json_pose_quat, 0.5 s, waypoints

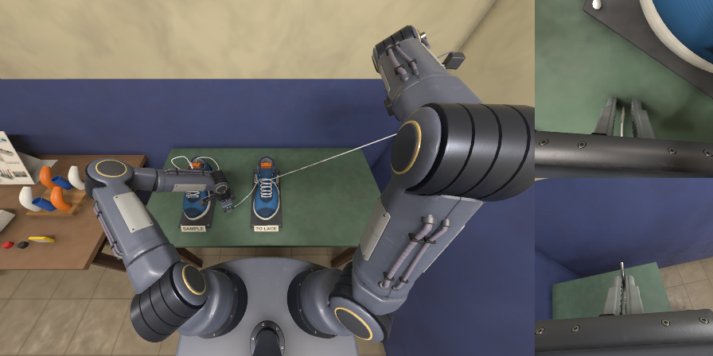R 462 -411 482, -9 -63 -77, -99 14 0, 4. L 436 190 14, -1 0 -100, 89 46 -1, 20. Base. Head 0 54. Camera 46 0 802, 59 0 -81, 0 -100 0
{"right": {"position": [0.462, -0.411, 0.482], "rotation": [0.257, 0.617, -0.710, 0.223], "gripper": 0.004}, "left": {"position": [0.436, 0.190, 0.014], "rotation": [0.002, -0.521, -0.853, 0.002], "gripper": 0.020}, "base": [0.000, 0.000, 0.000], "head": [0.000, 0.942]}

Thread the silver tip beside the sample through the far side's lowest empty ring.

{"right": {"rotation": [0.253, 0.619, -0.711, 0.219], "gripper": 0.000}, "left": {"position": [0.444, 0.176, 0.014], "rotation": [0.000, -0.521, -0.853, 0.000]}}
